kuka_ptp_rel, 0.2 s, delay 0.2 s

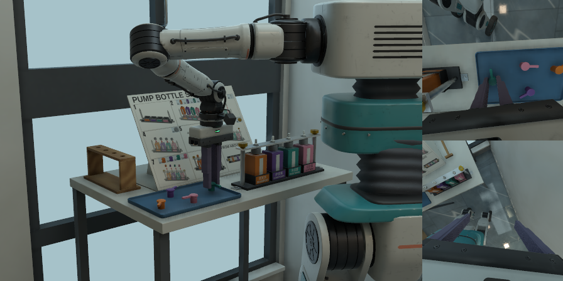R joints 150 47 -110 114 -44 98 -117, 316 -198 421, 0 0 -100, 0 -100 0, 128. L joints 89 89 -120 127 -110 66 -101, 285 384 34, 0 0 -100, -61 80 0, 22. Torso joints 389. Base. Camera -1168 563 465, 97 -12 -21, -12 -99 0

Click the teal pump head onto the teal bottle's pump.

R: PTP_REL {A1 -0.05, A2 -0.04, A3 -0.02, A4 -0.07, A5 -0.03, A6 0.00, A7 -0.05}
L: PTP_REL {A1 3.95, A2 0.88, A3 6.88, A4 2.48, A5 6.82, A6 8.65, A7 -0.10}
L: GRIP(0.3)
